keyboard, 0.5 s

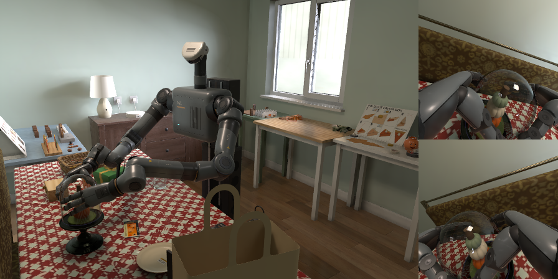R -492 516 1092, 34 57 -75, -90 -4 -44, 96, tips 16 -23 117, 30 114 120, 6 108 125, -17 101 121. L -449 518 1042, -62 57 54, 67 3 74, 96, tips 16 21 118, 30 -117 117, 6 -113 122, -18 -105 121. Base. Camera 715, 0 27 96, 100 -1 0

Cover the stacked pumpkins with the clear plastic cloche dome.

R> f10 s1 L> f11 thumb 1 1 0 middle -1 0 0
